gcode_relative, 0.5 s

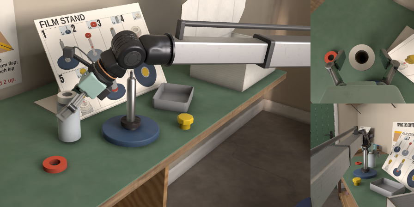R 1005 -615 86, 44 -55 -71, -78 -62 0, 90. Camera 1571 82 522, -73 -53 -43, -60 80 4

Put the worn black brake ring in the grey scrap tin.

G91 G1 X-44.7 Y43.9 Z72.4 A-1.5 B-1.3 C1.3 S80.3
